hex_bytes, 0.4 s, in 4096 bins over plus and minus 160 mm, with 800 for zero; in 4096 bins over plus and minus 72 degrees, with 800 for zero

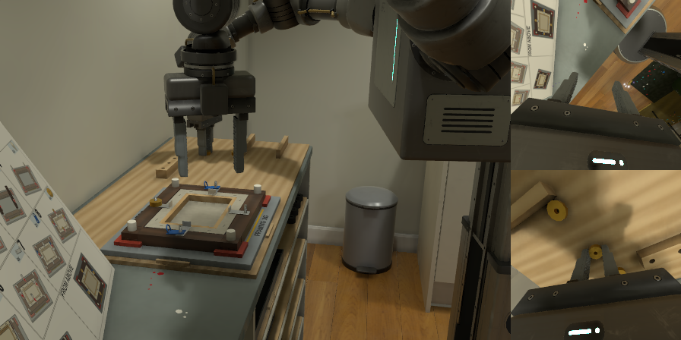R -134 449 1507, 0 100 0, -44 0 -90, 22. L -57 236 722, 0 100 0, 97 0 23, 64. Base. Camera 472, 0 32 95, 100 -1 0

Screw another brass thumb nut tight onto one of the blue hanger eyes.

83987174F80080079CFFF8008008008008008006B6800800800
